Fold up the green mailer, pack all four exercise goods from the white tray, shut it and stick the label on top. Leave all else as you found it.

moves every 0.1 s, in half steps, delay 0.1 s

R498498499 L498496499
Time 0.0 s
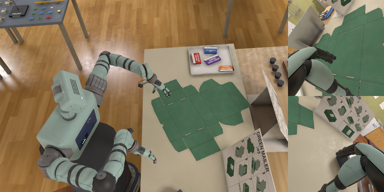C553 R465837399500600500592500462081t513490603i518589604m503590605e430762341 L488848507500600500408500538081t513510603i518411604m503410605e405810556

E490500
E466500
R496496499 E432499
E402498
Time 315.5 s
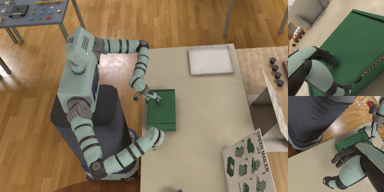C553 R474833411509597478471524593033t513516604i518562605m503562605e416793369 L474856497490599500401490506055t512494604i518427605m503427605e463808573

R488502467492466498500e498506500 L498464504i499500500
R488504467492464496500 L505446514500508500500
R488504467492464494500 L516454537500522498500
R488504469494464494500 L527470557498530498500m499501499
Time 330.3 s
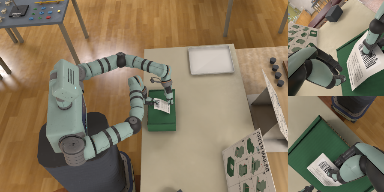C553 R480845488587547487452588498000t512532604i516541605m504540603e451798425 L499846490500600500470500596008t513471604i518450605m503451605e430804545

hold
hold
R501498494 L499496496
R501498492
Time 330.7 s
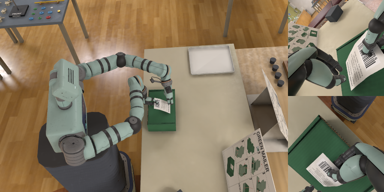C553 R480845488587548488452588499000t512532604i516541605m504540603e451798425 L499846490500600500470500596008t513471604i518450605m503451605e430804545

R499496494
hold
hold
R496504497500500498500 L494520483
R496510497501500496500 L490540472500502500500
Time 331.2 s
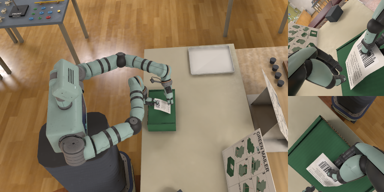C553 R481845487587548488452588499000t512532604i516541605m504540603e451798424 L499846490500600500470500596008t513471604i518450605m503451605e430804545

R496512497499500496500 L493540479
R496512497499500496500 L497530492
R496506497501500496500 L496516497
hold
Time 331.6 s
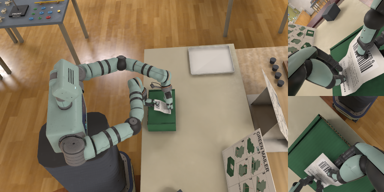C553 R480848487588545487454589498000t512532604i516541605m504540603e451800425 L498855486500600500471500596008t513471604i518450605m503451605e430809542

hold
hold
L498500498
L498506498
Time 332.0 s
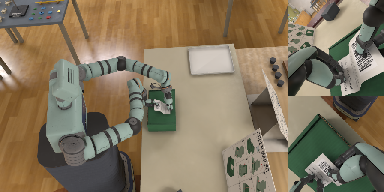C553 R480849487589544487455589498000t512532604i516541605m504540603e451800424 L498856486500600500471500596008t513471604i518450605m503451605e429810542

L498510498
L498510500
L498512500t499500500
hold
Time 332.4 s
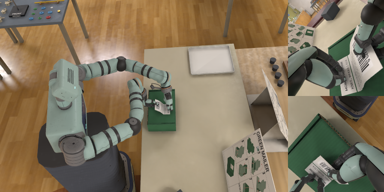C553 R480849487589544487455589498000t512532604i516541605m504541603e451800424 L498856486500600499471501596008t514471604i518451605m503451605e429810542

hold
R500498498t501513495m500495497 Lt498499501
Lm500499501
R498496498
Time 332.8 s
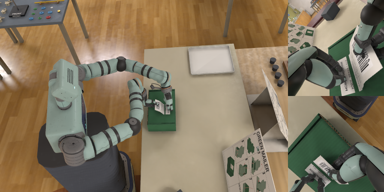C553 R481849487589544488455589498000t512532604i516541605m503540603e451800424 L498856486500600499471501596008t514472604i518451605m503451605e429810542

hold
R500498498m501497498
Lt497501500
hold
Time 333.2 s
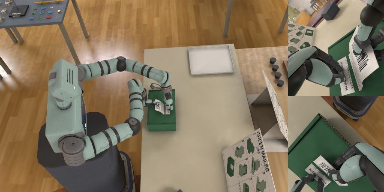C553 R481849487589544487455589498000t512532604i516540605m503540603e451800424 L498856486500600500471500596008t514470605i518450605m504450605e430810542

hold
Rt500509497i501494498
Rt500503499i500498499m500499499 L498514498
Rt500499500i500501500m500501500 L498516498
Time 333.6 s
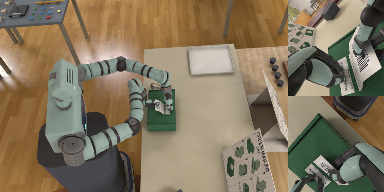C553 R481849487589544488455589498000t512532604i516541605m503541603e451800424 L498856486500600500471500596008t513471605i518450605m503450605e430810542

Rt500499500i499503500m500502500 Lt497501499m500499500
Rt500499499m500503500 L498514500t497501499
Rt500499499i500507501m500503500 L498514500500500500500
Rt500495500i499512500m499507501 L498516500t497500500
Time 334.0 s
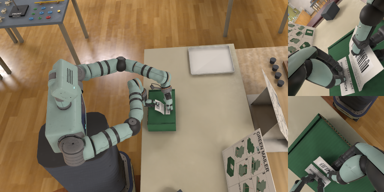C553 R481849487589544488455589498000t512529604i516540605m503542603e451801424 L498856486500600500471500596008t513471604i518451605m504451605e430810542

Rt501495501i500516500m500508502 Lt498500500
Rt501497501i501516499m500507502 Lt500495499i500503499m500501500
Rt501500500i501513497m500504501 Lt501490497i500506498m500503499
Ri502505499m501503501 Lt501488497i500507498
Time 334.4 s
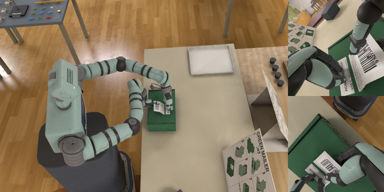C553 R480849487589544488455589498014t512525604i516553605m503550604e451800424 L498856486500600500471500596009t513472604i517451605m504451605e429810542

Rt500501500i501497501 Lt501489497
R498496498i501494502m501502501
R486488498 Lt500496499i500499500
R472480498 Lt500497500i500498501m500499501
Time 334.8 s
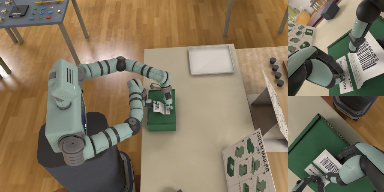C553 R480849487589544488455589498016t513526604i518556605m504553605e451800424 L498857487500600500471500596000t513468603i517457603m504454604e429810542

R466470497 Lt500498500i500497501
R463458491i500496499 Lt499501501i500497501m500498501
R462444472m500496498 Lt497503501i500497501m500498501
R469440451i500496499 Li500497501
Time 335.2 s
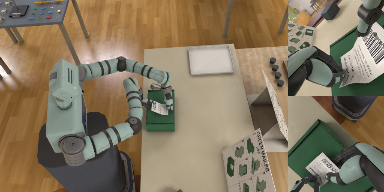C553 R474843486589544488455589498017t512526604i518555606m504556606e452797423 L499857486500600500471500596000t514465602i518455604m504453604e430810542

R486458427 Lt499506501i500496501m500497501
R501476409 L498514502
R506484402 L498516502
R504486402i499500500e525484413 Lt499503501i500498501m500498501
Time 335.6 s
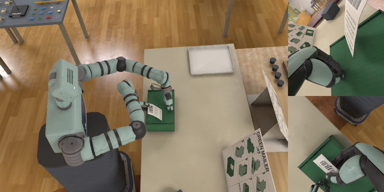C553 R470834472589544489456590499013t512526604i518551605m504553605e459788410 L498857486501600499471501596000t514465602i517455603m504453603e429811542

R504486402e517488412 L498516502t499499501i500500501m500499501
R506486402i499501500e511488409 Lt500495499i500503500m500500501
R506486404e505488408 L498518502t500492498i500504499m500501500
R506488404i500501501e500488405 Lt500495498i500503499
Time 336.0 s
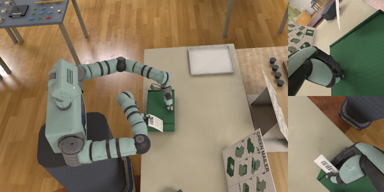C553 R471831450589544489456590499013t512526605i517551605m504553605e464785390 L498857486501600499471501596000t514465603i517455604m504453604e429811542

R506488402i501501501e490490402 Lt500498500i500501500m500499501
R505488412e485492411 Lt499501500i500499500
R501492450e489496450 Lt499502501i500498501m500498501
R502496484 Lt499503501i500497501m500497501
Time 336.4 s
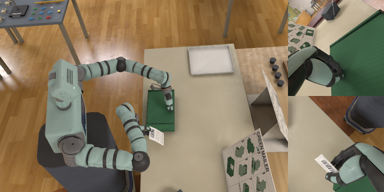C553 R472829429589544489455589499014t512526604i518552606m504553605e462783369 L499857486501600499471501596000t514464602i517455604m504454604e429810541

Lt499504501
Lt499505502
Li500496502
Ri500500499 L496516501t499504502i500497502
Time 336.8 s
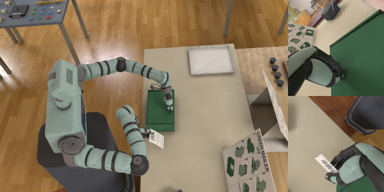C553 R472828427589544488455589498014t512526604i518552606m504553605e461783367 L499857486501600499471501596000t514464602i517455603m504454603e429811541

R502500502 Li500497501
R501500504
R501500504i500501500 Lt499505501
Li500496502
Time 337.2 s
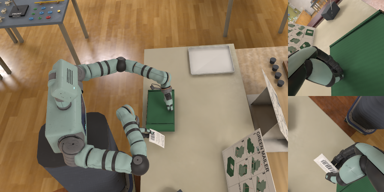C553 R472829428589544488455589498014t512526604i518552605m504553605e462783367 L498857486501600500471501596000t514464602i517455604m504453604e429810541

R500498500 L498516502
Lt500503501i500498501
Lt500501501i500498501m500499501
hold
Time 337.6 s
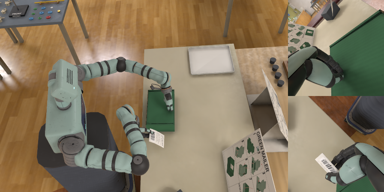C553 R472829428589544488455589498014t512526604i518553605m504553605e462783367 L499857486501600499471501596000t513465602i517456603m504453603e429811541

hold
hold
Rt500505500i500501500m500496500 L497506504t500503501i500497501m500499501
L497494504t499504501m500498501
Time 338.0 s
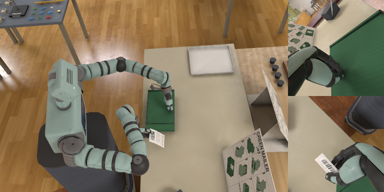C553 R472829428589544488455589498014t512526604i518553605m504553605e462783367 L498857486501600500471501596000t513464602i517455604m504453604e429810541

Rt500505500m500496500 L498484502
Rt500505500i500501500m500495500 L498474502t499505501i501497501m500498501
Rt500505500 L495470503
Rt500505500m500495500 L495474503t500503501
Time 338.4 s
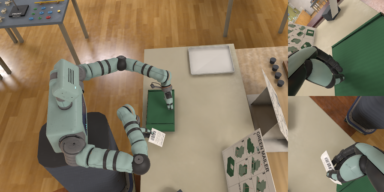C553 R473829428589544488455589498006t513532605i518554605m504547605e462783367 L499854487500600500471500596005t513469604i518452605m504451605e429809543

Rt500504500i500501500m500495500
Rt500503499i500498500m500500499
Rt501504498i500497499m500500499 L498498500
Rt500502498m500501499 L499490520
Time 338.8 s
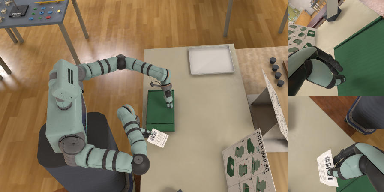C553 R472829428589544488455589498001t513536605i518554605m504544605e462783367 L499851487500600500471500596008t513471604i518451605m504450605e429807543

Rt500499499i500496500m500502500 L501482549
R496496499t500495501i500495501m500502501 L501478563
Rt500499501i500502501m500500501 L500478567500502500500
Rt500504499i500501499m500498500 L502480567
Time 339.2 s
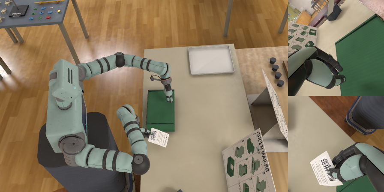C553 R472829428589544488455589498001t513534604i518550605m504546605e462783367 L499848498500600500471500596008t513471604i518451605m504450605e427806547

R500498500t500504499m500498499 L503480565
R502500527t500497500i500495500m500502500 L502484545
R503500563t500494501i499492500
R506500584500500498500t500494501i499491499
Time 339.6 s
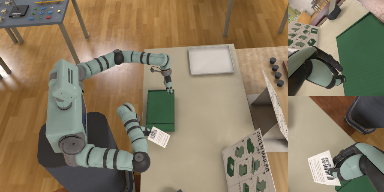C553 R473829432589544487455589498000t513535604i518550605m504546605e462783370 L500845509500600500472500596008t513471604i518451605m504450605e425803550

R505500590t500497501i500495500e505512588 L498498500
R505500590500500498500e499516587
R505498588t500501500i500500501e496514584
R506498586502500498500i500501500e490516581
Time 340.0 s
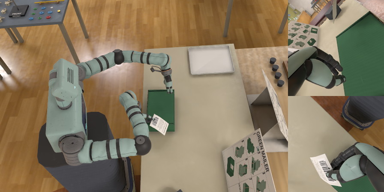C553 R475829452589543486456590498003t513530605i518544605m504547605e464783390 L500845510500600500472500596008t513471604i518451605m504450605e425803550

R506500586e484518581
R505500588503500496500i500502500e478518582
R505500588i500502500e472520581
R505500588i500502500e466520580
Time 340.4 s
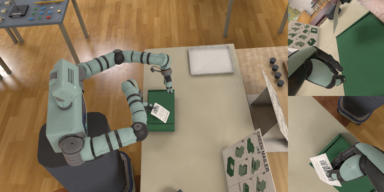C553 R477830472589542485457590499003t513531605i518546605m504547605e460786409 L500845510500600500472500596008t513471604i518451605m504450605e425803550

R504500585e460518581
R502498557500498498500i500501500e470514556
R499496520
hold
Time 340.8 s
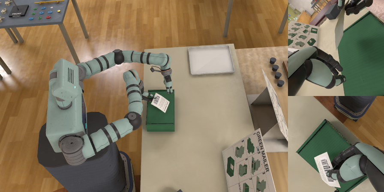C553 R478831488589542485457590498003t513531605i518547605m504547605e453788425 L500845510500600500472500596008t513471604i518451605m504450605e426803550

hold
hold
hold
hold
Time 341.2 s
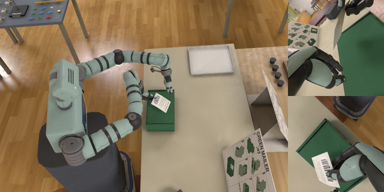C553 R478830487590542486458591499003t513531605i518547605m504547605e453789425 L500845509500600500472500596008t513471604i518451605m504450605e426803550

R496496497 L496498499
L496496499
R496496497
L498496498
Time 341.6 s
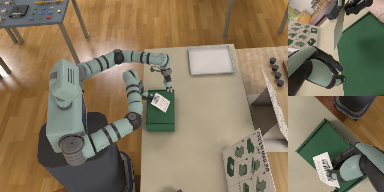C553 R478830487590542486458591499003t513531605i518547605m504547605e453789425 L500845510500600500472500596008t513471604i518451605m504450605e425803551

hold
hold
R497504495493492493500
R495510495486482488500
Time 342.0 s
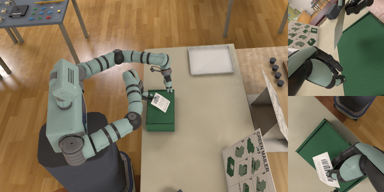C553 R478830488590541486458591497003t513531605i518547605m504547605e452789425 L500845510500600500472500596008t513471604i518451605m504450605e425803551

R493512495484480486500
R493514495484480486500
R493514495484480486500
R493512495484480486500 L497496493
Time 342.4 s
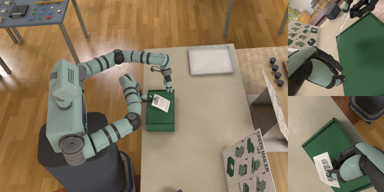C553 R477834487595530496470593480003t513531605i518547605m504547605e452791426 L500845510500600500472500596008t513471604i518451605m504450605e425803551

R492512497482480487500 L496498471
R493514495482482487500 L494500447500502500500
R495520495486484488500 L493500434
R495526495491488491500 L493500434
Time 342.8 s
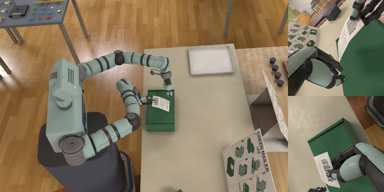C553 R476837487598520507484592464003t513531605i518547605m504547605e451793426 L499845502500600500473500596008t513471604i518451605m504450605e426804549

R497528495497494495500 L493500434
R498526498 L495500441
R498516498 L495498463
R496504497i500499501
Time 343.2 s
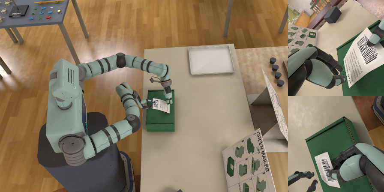C553 R476844487598517511488591461003t513531605i518547605m504547605e450797426 L498846489500600500473500596008t513471604i518451605m504450605e429805545

hold
Ri500499500 L498498498
hold
Ri500501500
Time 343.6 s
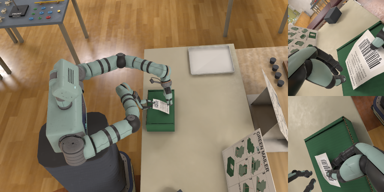C553 R476844487598517511488591461003t513531605i518546606m504547605e450798426 L498846489500600500473500596008t513471604i518451605m504450605e430805544

R499496496i500501500
R499496496 L499496496
Ri500500499
L498496498502500500500
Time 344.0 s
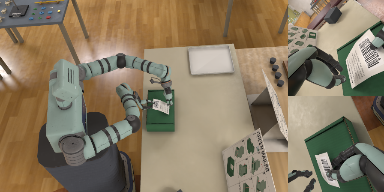C553 R476844487598517511488591461003t513532605i518547606m504547605e450798426 L499846488500600500473500596008t513471604i518451605m504450605e430805544

hold
hold
hold
hold
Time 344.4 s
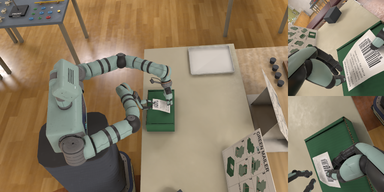C553 R476844487598517511488591461003t513532605i518547605m504547605e450798426 L499846489500600500473500596008t513471604i518451605m504450605e430805544

hold
hold
R498502498 L493506493
R498508498498500498500 L490514488
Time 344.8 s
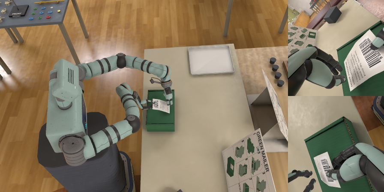C553 R476844487598517511488591461003t513532605i518547605m504547605e450798426 L498846488500600500473500596008t513471604i518451605m504450605e430805544

R496512497 L490516486
R496510497500500498500i500500501 L490516486
R499506496 L491518491
R501502496 L490520497
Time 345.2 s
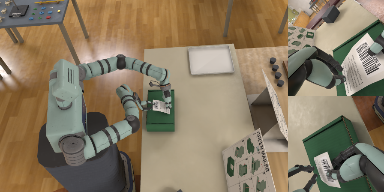C553 R476847487598516511490591460003t513532605i518548606m504547605e449799427 L497851486500600500473500596008t513471604i518451605m504450605e429808544

R502500498 L492520499
R502500498 L492518499
hold
Ri500499499 L496500497
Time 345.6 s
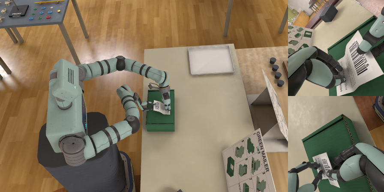C553 R477848487598516511490591461003t513531605i518548606m504547605e449800427 L495856486500600500473500596008t513471604i518451605m504450605e428810544

hold
hold
hold
L498498498
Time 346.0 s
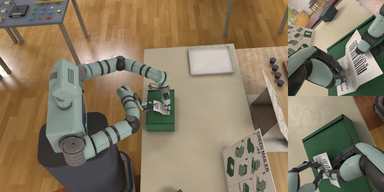C553 R477848487598516511490591461003t513531605i518547605m504547605e449800427 L495856486500600500473500596008t513471604i518451605m504450605e428811544

L498502498
L498508498
L498512498i499499500
L498514500500500500500
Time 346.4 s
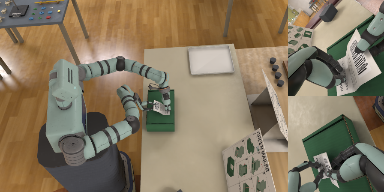C553 R477848487598516511490591461004t513531605i518548605m504547605e449800427 L495856486500600500473500596008t513471604i518451605m504451605e428811544

L498516500
Ri500497499 L498518500i500499501
hold
L498520500
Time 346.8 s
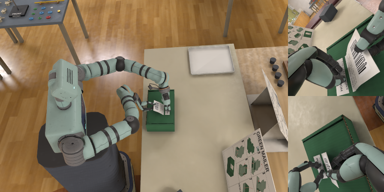C553 R476848487598516511490591461004t513531605i518549606m504547605e449800427 L495857486500600500473500596008t512471604i517451605m504450605e428811543

Ri500496499 L498520500500500500500i500498501m499499501
Rt499501499
Lt501499501
Li501497501
Rt499497500i500500499m500503500 Lm500499501
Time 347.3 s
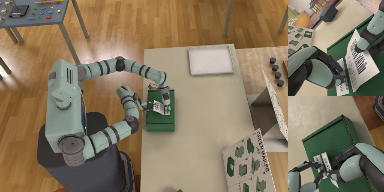C553 R476848487598516511490591461004t513531604i518548606m504547605e449800427 L495856486501600500473500596008t512471605i517451605m503451605e428812543

Rt499493500i500504499m500507500 Li501497501
R500494500t499492500i500505499
Ri500506499 Li500497500
R502494498t500498500i500505499
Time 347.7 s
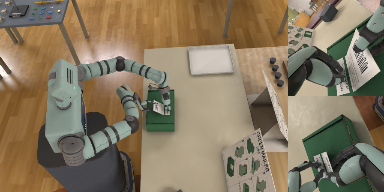C553 R476847487598516511490591461015t512525604i518552605m504553605e449800427 L495856486501600500472500596007t513471605i518451606m503450605e428811543

hold
R500496498t501501500i500503500 Lt500500499m501499501
R500496498i500502501
R502494498 Lt500501499
